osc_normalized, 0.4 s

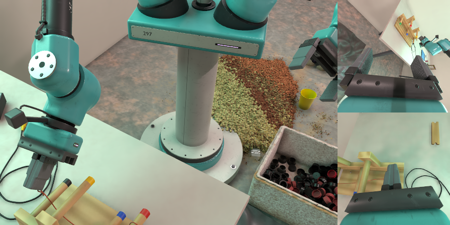R 890 -141 122, 84 -11 -53, -13 -99 0, 0. L 556 332 200, 81 -39 -43, -4 -77 63, 94. Camera 1183 182 662, -69 -18 -70, -26 97 1

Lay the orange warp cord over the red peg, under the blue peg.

[-0.083, 0.196, -0.135, -0.005, -0.092, -0.056, 1.00, 0.000, 0.000, 0.000, 0.000, 0.000, 0.000, -1.00]
